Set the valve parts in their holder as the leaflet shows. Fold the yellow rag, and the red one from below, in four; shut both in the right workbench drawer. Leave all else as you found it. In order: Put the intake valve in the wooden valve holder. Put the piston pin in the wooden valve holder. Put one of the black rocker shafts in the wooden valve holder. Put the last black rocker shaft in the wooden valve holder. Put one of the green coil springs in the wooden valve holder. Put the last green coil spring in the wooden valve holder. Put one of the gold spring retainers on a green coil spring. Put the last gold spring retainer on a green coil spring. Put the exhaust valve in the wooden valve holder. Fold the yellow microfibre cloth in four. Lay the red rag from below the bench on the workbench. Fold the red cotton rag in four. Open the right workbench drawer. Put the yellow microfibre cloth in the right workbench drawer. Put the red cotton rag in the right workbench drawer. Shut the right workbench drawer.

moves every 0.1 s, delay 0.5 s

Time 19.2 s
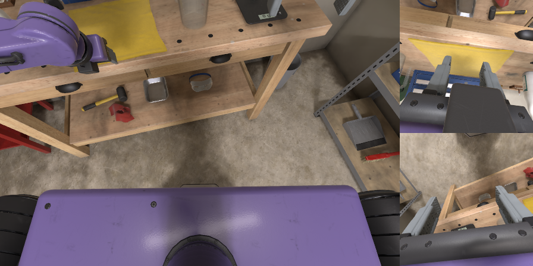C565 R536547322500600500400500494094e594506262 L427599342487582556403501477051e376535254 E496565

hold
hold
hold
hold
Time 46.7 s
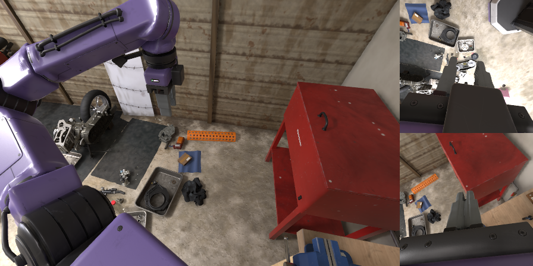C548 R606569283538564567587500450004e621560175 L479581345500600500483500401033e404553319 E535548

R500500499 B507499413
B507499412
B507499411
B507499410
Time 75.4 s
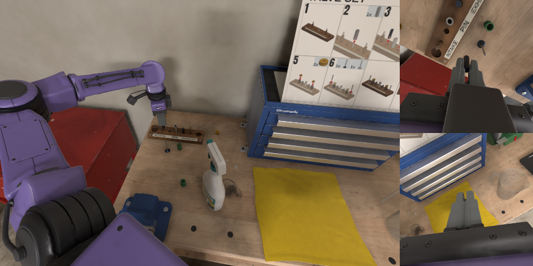C548 R606569283538564567587500450004e621559175 L462632385500600499516499401011e407559324 E535548

L501531511501508500500
L500536506
L500535502
L499529500
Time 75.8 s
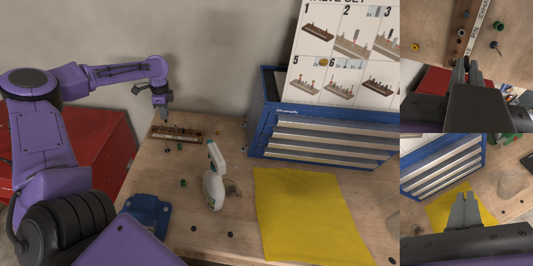C548 R606569283538564567587500450004e621559175 L463633394500600499495499400011e413557328 E535548

L500519499
L500510499
hold
hold
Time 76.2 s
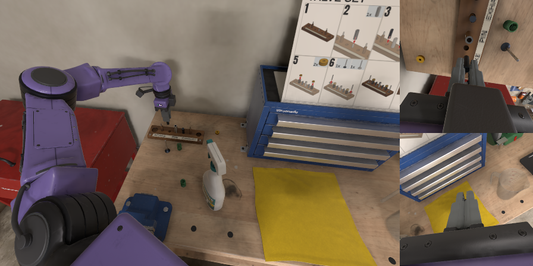C548 R606569283538564567587500450004e621559175 L464644398500600499485499401011e420559332 E535548

hold
hold
L499501500
L499502500
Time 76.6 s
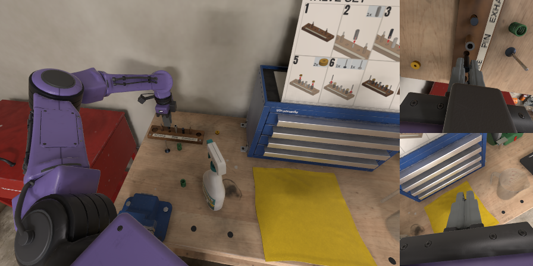C548 R606569283538564567587500450004e621559175 L464649397500600500486500401011e421560333 E535548

L499504500
L500506500500499500500
L500507500
L500507500
L499507500
L499507500
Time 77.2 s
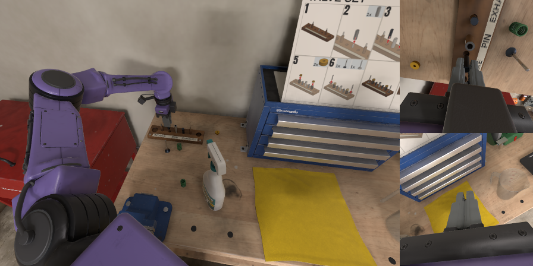C548 R606569284538564567587500450004e621559175 L463649397500600500486500401011e421561333 E535548

L500507500
L500507500
L500507500
L500508500
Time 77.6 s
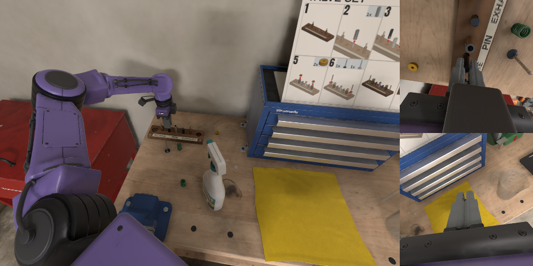C548 R606569283538564567587500450004e621559175 L463651397500600500486500401011e421561334 E535548

L500507500
L500506500
hold
L500502500
